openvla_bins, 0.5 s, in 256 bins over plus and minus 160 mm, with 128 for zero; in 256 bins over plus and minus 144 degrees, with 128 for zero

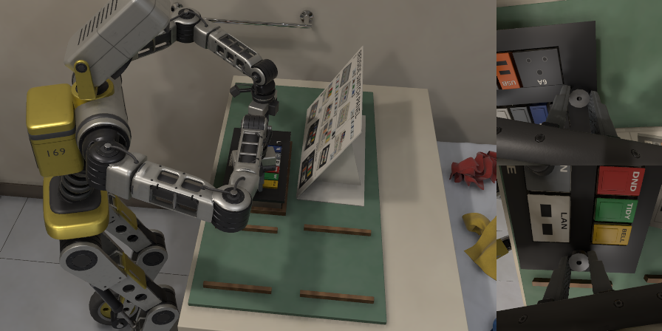R 14 59 1757, -1 74 67, 99 -11 13, 25. L 42 -107 1942, -1 74 67, 41 -61 68, 27. Base. Camera 1311, 1 -74 -67

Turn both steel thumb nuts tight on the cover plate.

129 128 127 128 120 121 88 128 128 128 128 120 121 87 128 128 128
